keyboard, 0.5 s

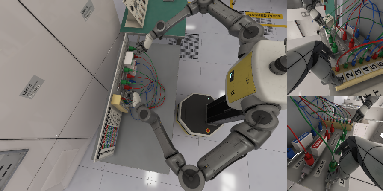R -113 839 657, -85 50 14, -16 0 -99, 46, tips 12 8 134, 16 93 136, 6 47 80, -11 43 71. L -179 810 242, -85 50 14, -16 0 -99, 46, tips 12 -8 134, 16 -93 136, 6 -47 80, -11 -43 71. Base. Camera 1877, -7 95 31, 100 7 0

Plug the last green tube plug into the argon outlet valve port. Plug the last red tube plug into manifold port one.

R> d34 r20 w1 e1 x1 L> d35 r19 s22 q1 l1 x1
